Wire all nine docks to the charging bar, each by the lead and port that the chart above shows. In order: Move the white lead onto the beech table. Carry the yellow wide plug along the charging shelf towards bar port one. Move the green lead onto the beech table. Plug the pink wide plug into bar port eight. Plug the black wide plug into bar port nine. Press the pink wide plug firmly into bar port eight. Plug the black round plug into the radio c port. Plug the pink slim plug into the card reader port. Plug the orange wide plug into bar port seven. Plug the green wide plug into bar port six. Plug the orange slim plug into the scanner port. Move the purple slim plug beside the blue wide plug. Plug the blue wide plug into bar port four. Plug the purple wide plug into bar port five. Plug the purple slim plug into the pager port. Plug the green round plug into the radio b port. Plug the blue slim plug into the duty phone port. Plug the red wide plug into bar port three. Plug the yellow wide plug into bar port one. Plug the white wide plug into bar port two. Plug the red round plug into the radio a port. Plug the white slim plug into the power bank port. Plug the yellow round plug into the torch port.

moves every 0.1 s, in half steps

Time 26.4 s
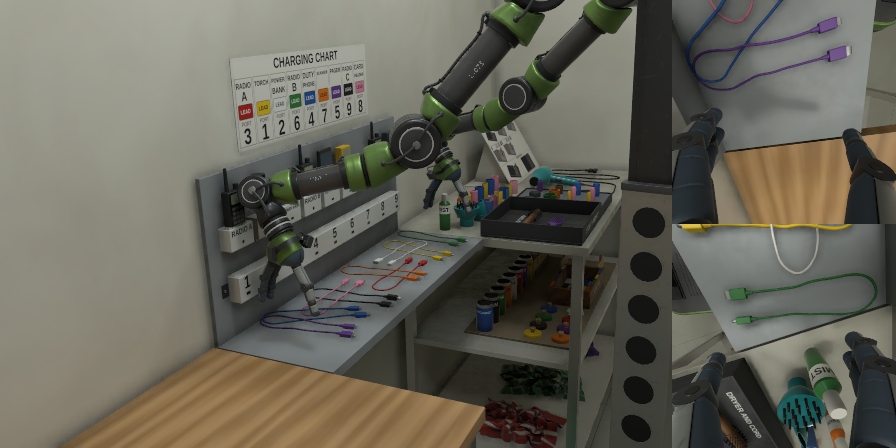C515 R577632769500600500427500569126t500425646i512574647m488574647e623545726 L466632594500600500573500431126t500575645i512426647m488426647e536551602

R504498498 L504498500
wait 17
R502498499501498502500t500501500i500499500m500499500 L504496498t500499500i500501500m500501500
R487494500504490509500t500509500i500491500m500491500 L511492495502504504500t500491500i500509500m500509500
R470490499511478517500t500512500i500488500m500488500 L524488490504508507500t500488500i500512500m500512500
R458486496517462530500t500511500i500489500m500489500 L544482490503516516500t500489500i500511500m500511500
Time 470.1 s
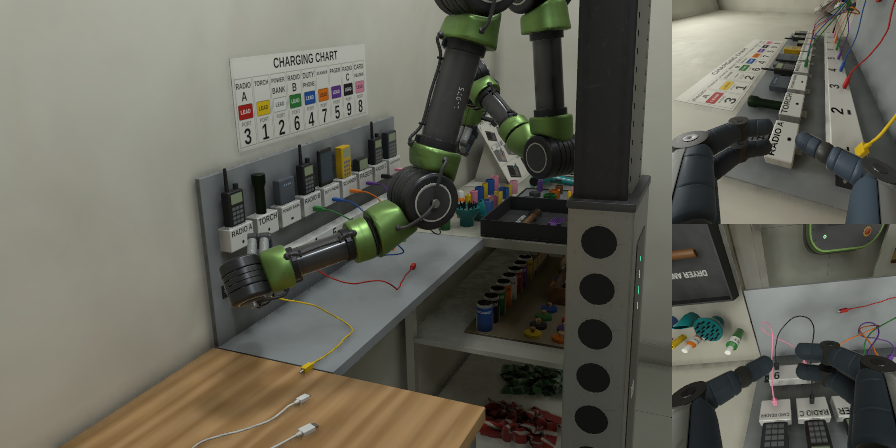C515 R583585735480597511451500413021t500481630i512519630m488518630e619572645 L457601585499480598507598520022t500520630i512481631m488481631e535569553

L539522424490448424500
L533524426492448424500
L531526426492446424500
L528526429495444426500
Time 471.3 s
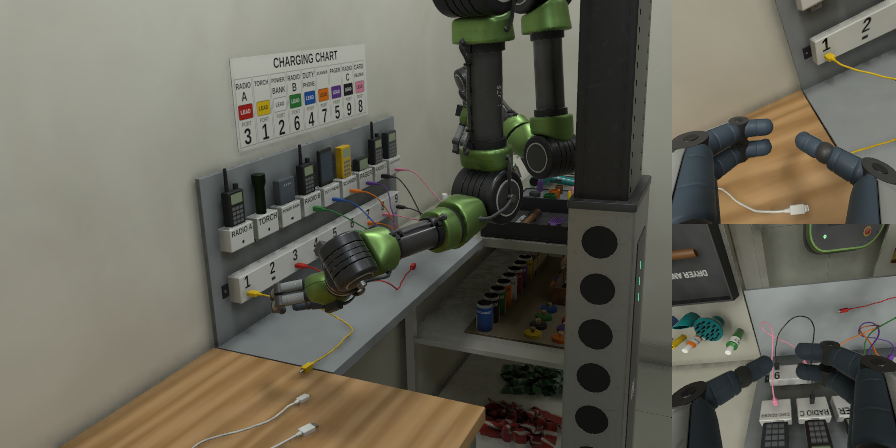C515 R583585735480597511451500413021t500481630i512519630m488518630e619572645 L469617547426550545565539565022t500520630i512481631m488481631e565572566

L515532434504436432500
L513532434506436431500
L513534434508434431500
L510534432508436431500
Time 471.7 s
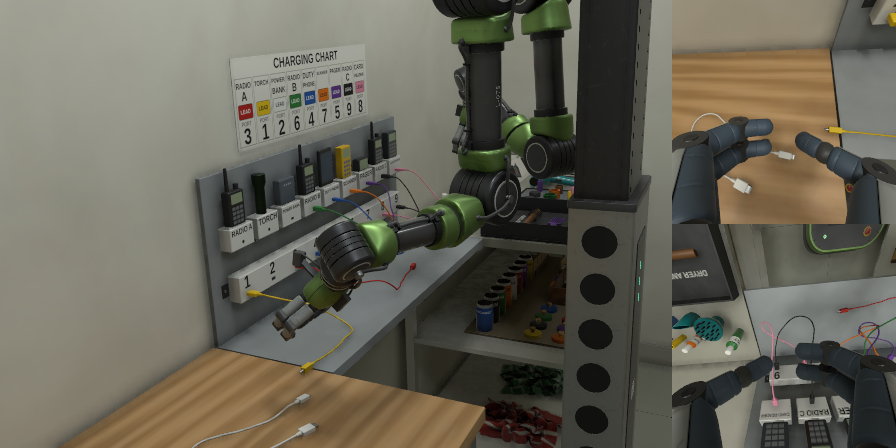C515 R583585735480597511451500413021t500481630i512519630m488518630e619572645 L471623535440577520546513588022t500520630i512481631m488481631e563573564

L510536432508436431500
L508538433510436430500
L508540433508434433500
L508542433507432435500
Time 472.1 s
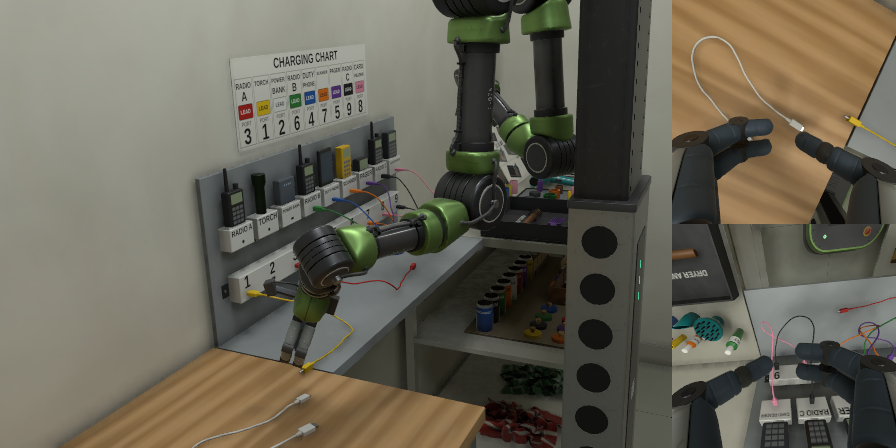C515 R583585735480597511451500413021t500481630i512519630m488518630e619572645 L473630524470595508511495599022t500520630i512481631m488481631e554573557

L510546432505430436500
L511550434506428440500
L510550441505436446500
L508548451503444456500
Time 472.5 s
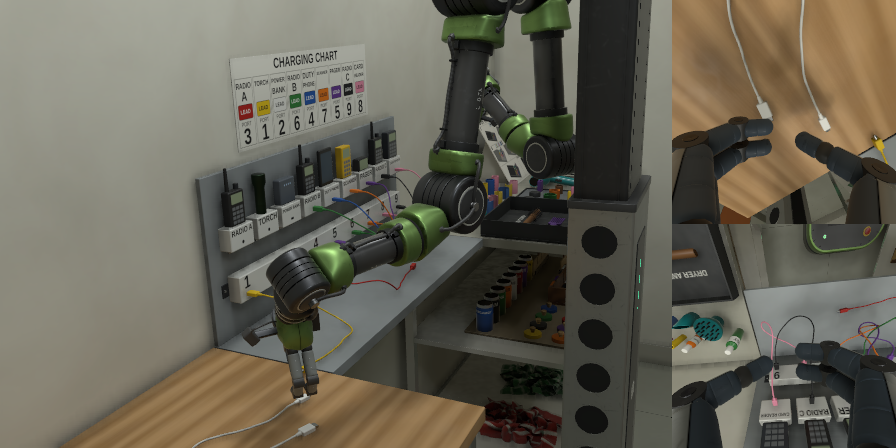C515 R583585735480597511451500413021t500481630i512519630m488518630e619572645 L475639512504600506468495595022t500520630i512481631m488481631e543570547

L507544464501460467500
L505540476502472479500
L503526487500486490500
L503512495499494496500
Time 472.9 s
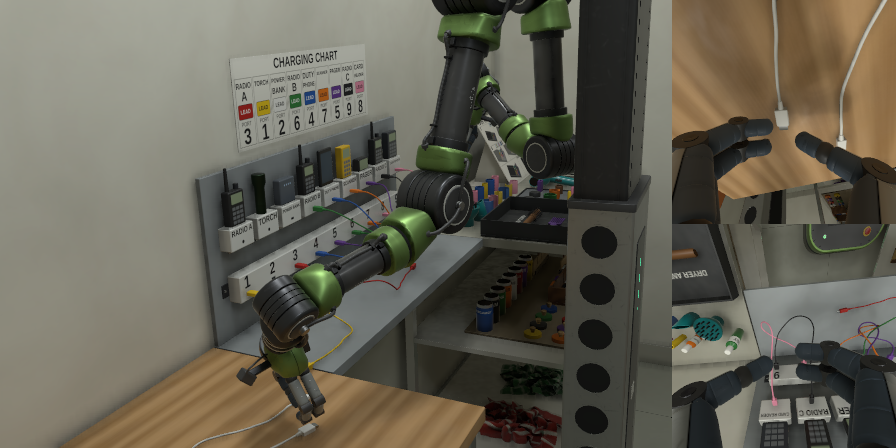C515 R583585735480597511451500413021t500481630i512519630m488518630e619572645 L476646508518598510451500587022t500520630i512481631m488481631e537568541

hold
hold
hold
hold
